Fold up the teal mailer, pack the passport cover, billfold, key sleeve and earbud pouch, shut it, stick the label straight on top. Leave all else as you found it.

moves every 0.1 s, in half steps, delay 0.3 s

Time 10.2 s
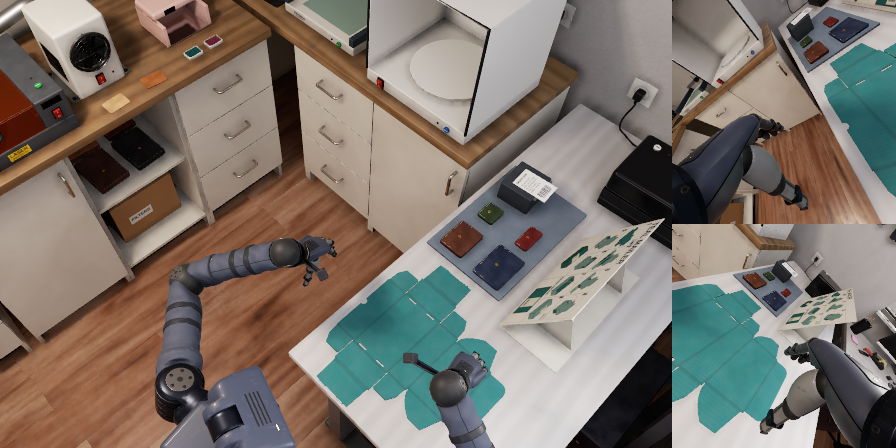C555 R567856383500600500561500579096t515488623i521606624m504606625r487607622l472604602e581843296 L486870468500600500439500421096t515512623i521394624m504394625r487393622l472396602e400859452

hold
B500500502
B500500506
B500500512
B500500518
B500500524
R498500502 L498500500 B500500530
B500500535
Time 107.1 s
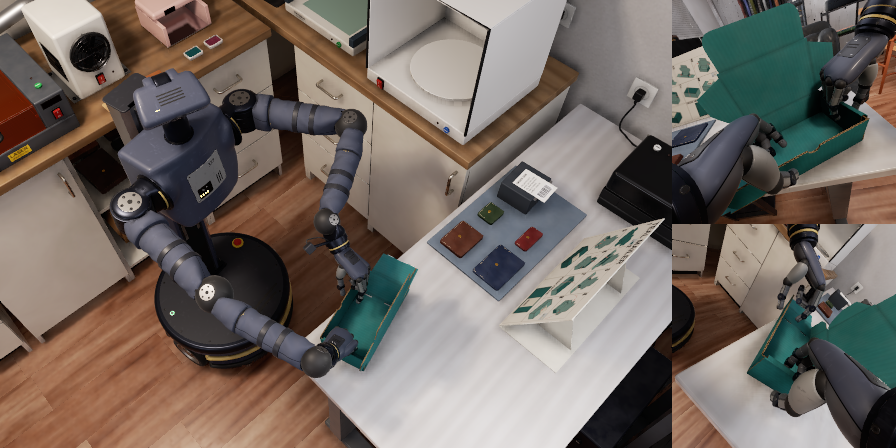C555 R497893417504600504549494587020t515522625i515573625m507541572r490540566l478539560e423845434 L507887456492592461419517556023t515479624i515426626m507456574r491460566l479461560e510834567

R500462502m500502503 L560488566487500515500e504506589
R500448502m501496493 L565494576487498515500e497502592
R502450504m501494489 L565496576487498515500
R517472528502502500500e502486502 L568500573487500515500
R537494554504504498500m500498494 L572508567487500515500
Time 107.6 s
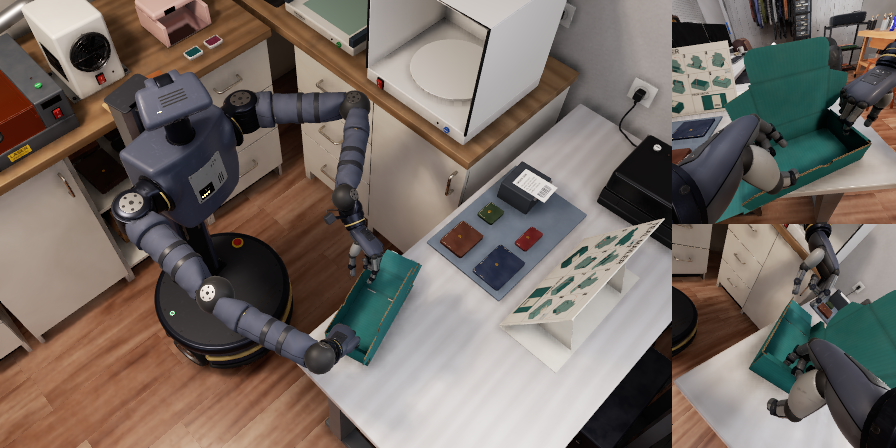C555 R498888418501600504549496587038t515512624i516581625m505550587r490540566l478539560e423842433 L517877467481584450416513553023t515479624i515426626m507456574r491460566l479461560e512831585

R546506567504504498500m500499497 L575520553487500515500
R546512565502502498500 L581532540487498515500
R528546539496502502500 L584540524487498515500
R509584513489500505500 L581548510487498515500
R500586498491500505500 L562552486487500513500
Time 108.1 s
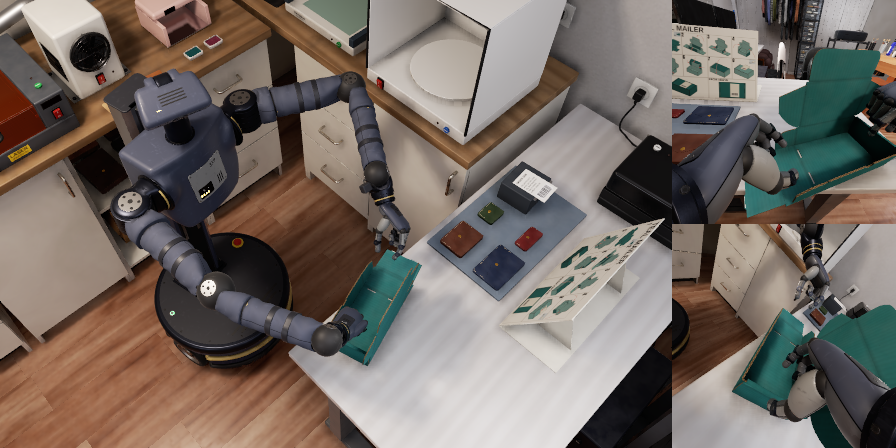C555 R505882428502600506551494586035t515512624i515581625m506544575r490540566l478539560e425841435 L535877485470573439415508551023t515479624i515426626m507456574r491460566l479461560e509833605

R498568496494500503500 L540552464487500513500
R498548498 L512550441487498515500
R498534500 L493544429487498513500
R498520498 L491526451491498507500
L498512482
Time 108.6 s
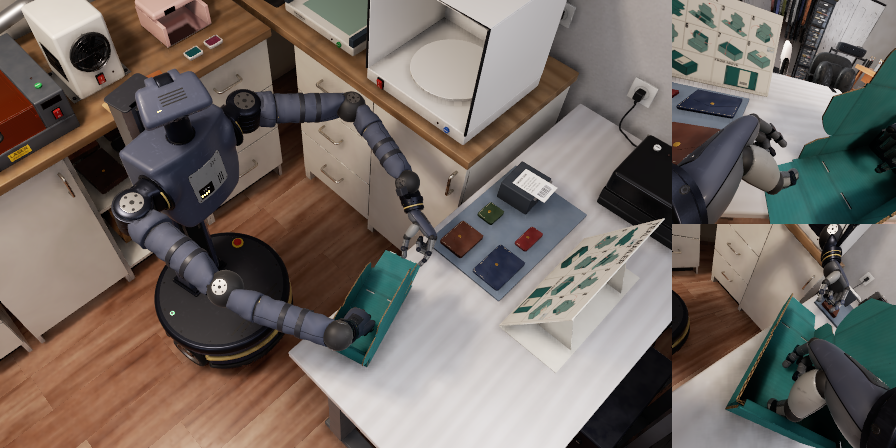C555 R508899432498600499551501586035t515512624i515581625m506544574r490540566l478539560e428848440 L554889485461560430413502550023t515479624i515426626m507456574r491460566l479461560e509850598

Ri500502501
hold
hold
Ri499503501
Ri499503501 L502502496
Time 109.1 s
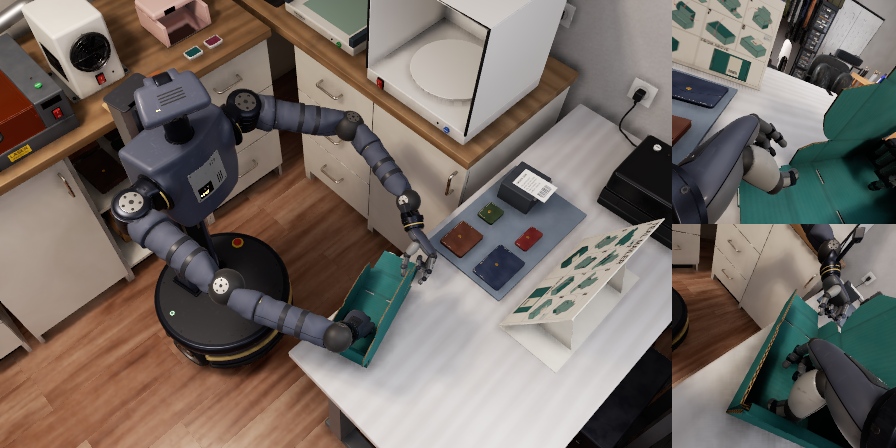C555 R508901433500600500551500586034t515512624i515580625m506544574r490540566l478539560e429849441 L553895475459553426413500549023t515479624i515426626m507456574r491460566l479461560e508859589

Ri499504501
hold
L504502496
Ri500505500
hold
Ri500506500 L504504504
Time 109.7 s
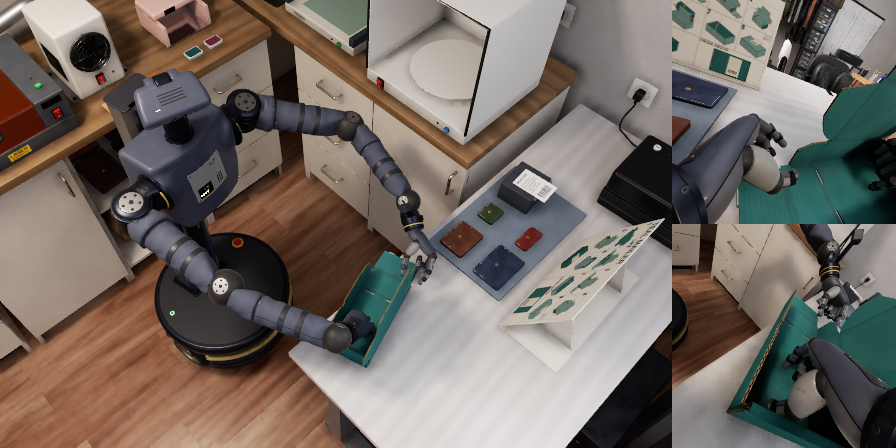C555 R508901433500600500551500586034t515513624i515579626m506544574r490540566l478539560e428849441 L553895475459553426413500549023t515479624i515426626m507456574r491460566l479461560e509859588

L508504517500498500500
L500504504
L481502470500498500500
Ri500506500 L466502459e508476483
Ri500507500 L464502479
